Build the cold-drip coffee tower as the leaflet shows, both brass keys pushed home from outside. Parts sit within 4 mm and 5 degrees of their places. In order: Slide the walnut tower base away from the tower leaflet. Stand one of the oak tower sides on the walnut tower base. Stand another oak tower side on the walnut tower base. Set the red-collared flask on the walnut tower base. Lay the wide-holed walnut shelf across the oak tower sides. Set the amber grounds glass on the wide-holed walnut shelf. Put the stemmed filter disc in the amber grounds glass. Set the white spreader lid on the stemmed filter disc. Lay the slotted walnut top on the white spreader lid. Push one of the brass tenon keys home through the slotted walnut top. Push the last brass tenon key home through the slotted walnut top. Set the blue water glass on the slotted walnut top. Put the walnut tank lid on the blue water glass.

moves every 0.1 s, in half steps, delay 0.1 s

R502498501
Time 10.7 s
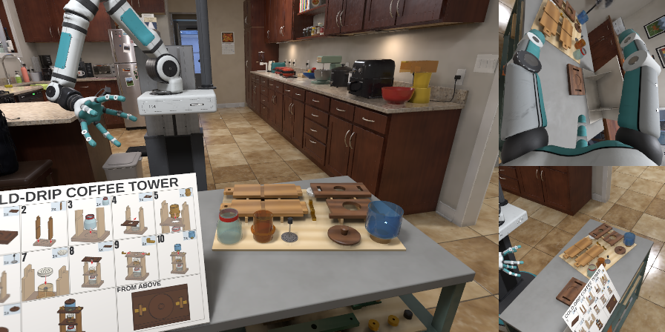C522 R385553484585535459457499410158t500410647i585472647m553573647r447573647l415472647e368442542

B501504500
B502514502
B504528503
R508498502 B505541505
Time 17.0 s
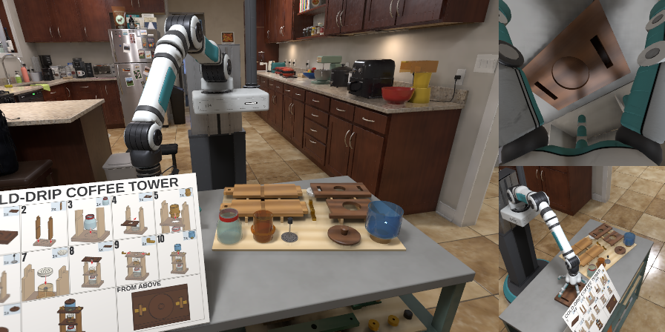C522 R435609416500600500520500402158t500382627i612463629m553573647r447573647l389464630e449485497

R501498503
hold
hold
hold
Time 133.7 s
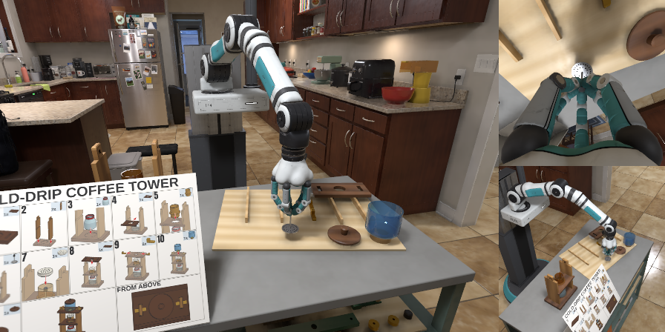C522 R526599419500600500519500402008t500488645i511496645m507509645r493510645l489496645e494485501

Rt500519487r516477480
Ri475508481m483477479r516477479l527509479
R494494501t500520486i474509480m483477478r517476478l527509478
R475482498l528510478
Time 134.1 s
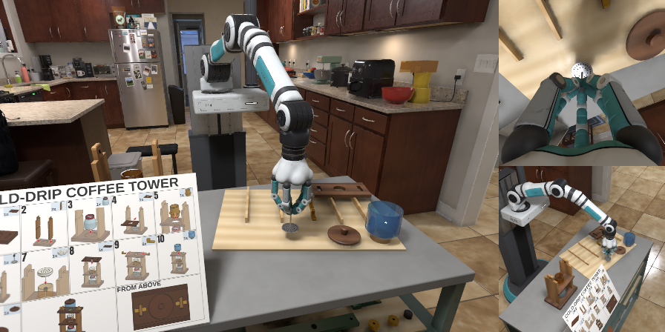C522 R526599419500600500519500402008t500488645i511496645m507509645r493510645l489496645e494485501

R453468495t500521485i474509479m482476477l528510477
R426456491
R409450489
R400448488
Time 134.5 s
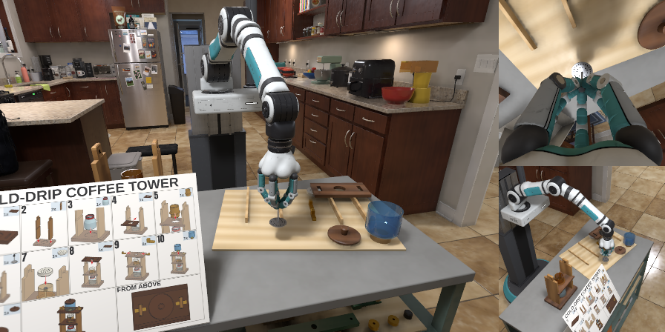C522 R515592417500600500519500402007t500489645i511496645m507509645r493510645l489496645e489479502

R398448487
R398450487
R397452488
R397452488
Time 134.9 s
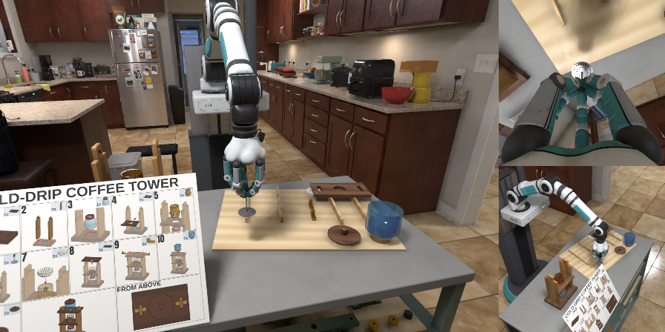C522 R493582414500600500519500402007t500489645i511496645m507509645r493510645l489496645e478472503

R397450488
R397450488
R396452490
R396454490
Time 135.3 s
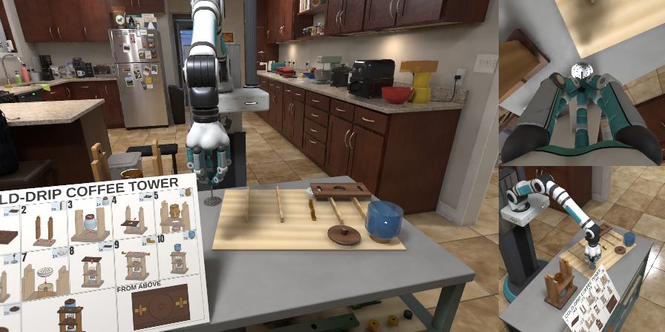C522 R472572411500600500519500402007t500489645i511496645m507509645r493510645l489496645e468467504

R396454490
R395454492
R396454497i475509480r517475477
R397454503
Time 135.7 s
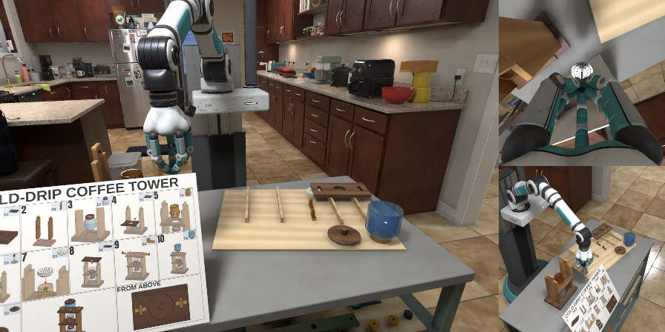C522 R449562409500600500519500402007t500489645i511496645m507509645r493510645l489496645e458466505

R398454511
R403462533
R410468555
R427484576
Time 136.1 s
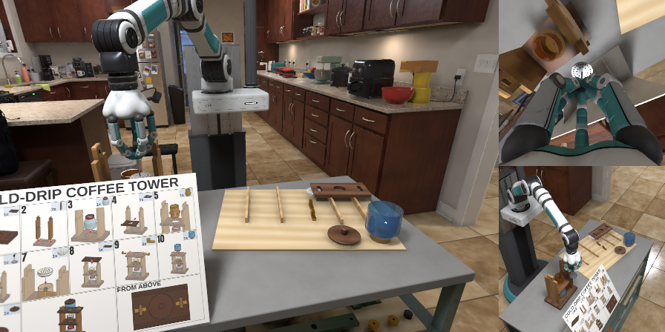C522 R428554413500600500519500402007t500489645i511496645m507509645r493510645l489496645e449463508

R447500582
R470514566
R487520544
R496516524
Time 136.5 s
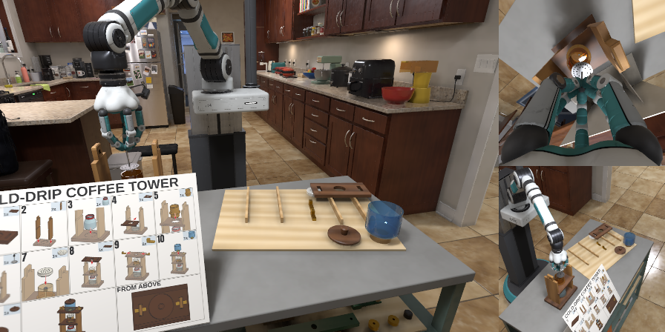C522 R418555428500600500519500402007t500489645i511496645m507509645r493510645l489496645e445453518

R499506512500502500500
hold
R499500504500500500500
hold
